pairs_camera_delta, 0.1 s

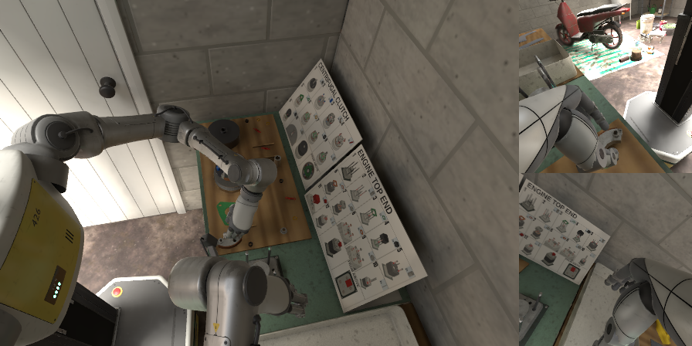R 15 263 667, -2 58 82, 100 -4 6, 104, tips 9 -10 133, 25 112 135, 7 113 135, -11 113 131. L -103 171 1038, -41 40 82, 7 -88 47, 18, tips 15 -27 134, 17 -75 135, 7 -47 79, -11 -44 71. Base. Camera 1041, 2 -57 -82

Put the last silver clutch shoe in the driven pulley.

R: position x=+0 y=+0 z=+0 rotation rx=+0.1 ry=+0.0 rz=+0.0 | L: position x=-1 y=+31 z=-2 rotation rx=+0.0 ry=-0.1 rz=-0.1 grip=+1 thumb thumb_x=-1 thumb_y=+0 thumb_z=+0 index index_x=+0 index_y=+0 index_z=+0 middle middle_x=+0 middle_y=+0 middle_z=+0 ring ring_x=+0 ring_y=+0 ring_z=+0 | base forward=+0 left=+0 turn_left=+0.0
